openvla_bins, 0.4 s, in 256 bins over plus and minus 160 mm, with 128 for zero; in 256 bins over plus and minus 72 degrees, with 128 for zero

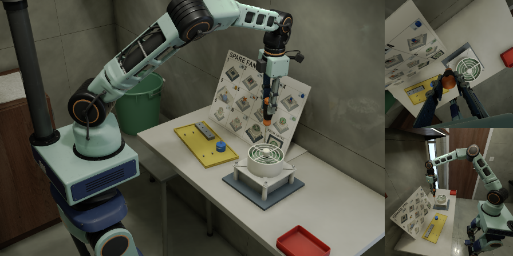R 250 -75 1423, 0 85 53, 31 51 -81, 31. Base. Camera 955, 0 -84 -54

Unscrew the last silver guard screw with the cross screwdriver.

128 124 126 128 176 158 0 128 128 128
